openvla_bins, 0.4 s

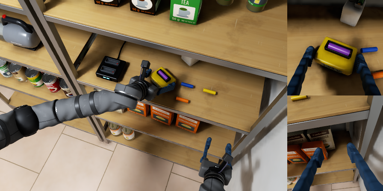R 283 190 963, 32 -48 82, 94 28 -20, 57. L 65 -63 1013, 49 -27 83, 81 50 -31, 98. Camera 1722, -4 -49 -87

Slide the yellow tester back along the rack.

128 128 128 128 128 128 118 119 79 151 141 140 143 163
